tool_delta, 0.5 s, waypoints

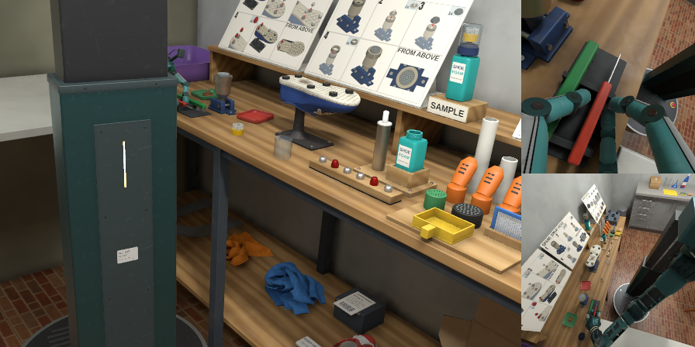R -233 478 1703, 47 76 -45, -76 10 -64, 19, tips 0 -33 153, 9 5 153, -9 5 153. Base. Camera 504, 2 38 93, 100 -6 0

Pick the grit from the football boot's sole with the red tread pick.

R500500501500500500481t500527494i487493490m513493490 B500500499
